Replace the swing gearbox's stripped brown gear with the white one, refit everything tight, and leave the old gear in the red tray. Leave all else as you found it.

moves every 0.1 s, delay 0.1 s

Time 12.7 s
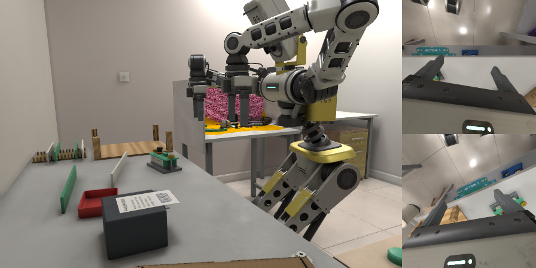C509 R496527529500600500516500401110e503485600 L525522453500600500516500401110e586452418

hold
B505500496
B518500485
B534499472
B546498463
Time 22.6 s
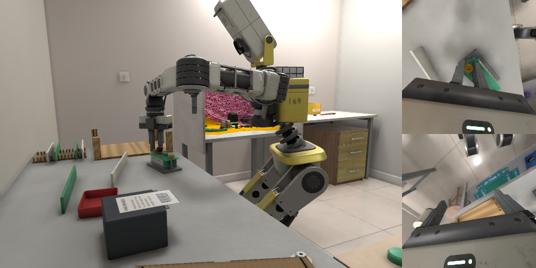C509 R491525574500600500500500400110e507488642 L457553500499600500596501472021e493487438

L498506500501464500500
L499506500500475500500
hold
hold
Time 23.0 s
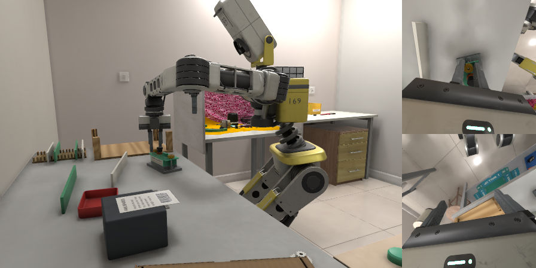C509 R491525574500600500500500400110e507488642 L457553500499600500599501515021e493488438

hold
L499503499500478500500e500497501
L498500498500457500500
L498500498500449500500
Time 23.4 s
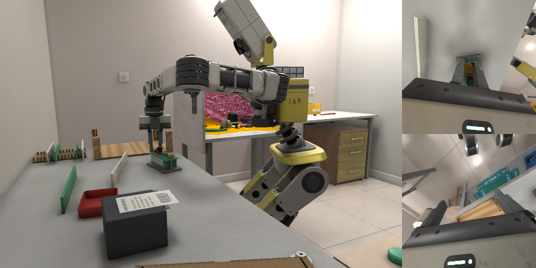C509 R491525574500600500500500400110e507488642 L456553500499600500596501529021e493487438

L498500497500449500500
L499500497500449500500
L499500497500450500500e501494500
L500500497500457500500
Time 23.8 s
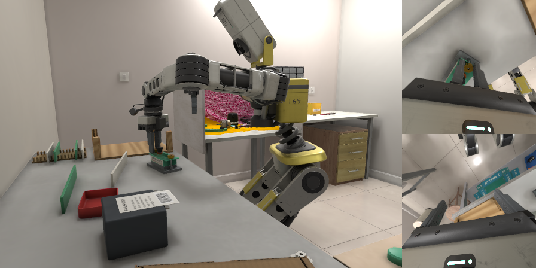C509 R491525574500600500500500400110e507488642 L456553499500600500550501587021e493486438

L500500498500471500510
L500500499500504500507
L500499501500537500500
L501500502500553500500
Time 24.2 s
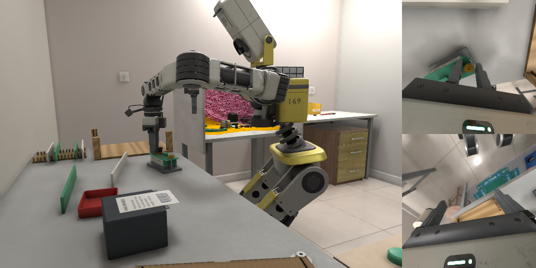C509 R491525574500600500500500400110e507488642 L455553498500600500517500599027e493485438

L502500503500556500500
L502500502500556499500e500501500
L502500502500556499500
L502500501500556500500
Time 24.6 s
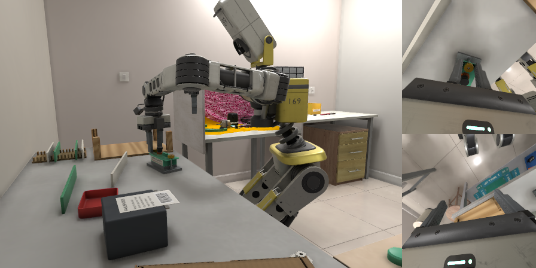C509 R491525574500600500500500400110e507488642 L456553499500600500583500555028e493486438

L503500500500554500500
L502500500500545500500
L501500500500530500472
L500500500500495500500e500496501
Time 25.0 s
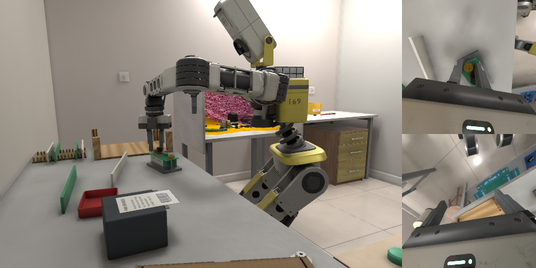C509 R491525574500600500500500400110e507488642 L457552499500600500598500481028e493488438

L498500500500462500500
L498500500500447500500
L497500499500444500500
L497500499500444500500
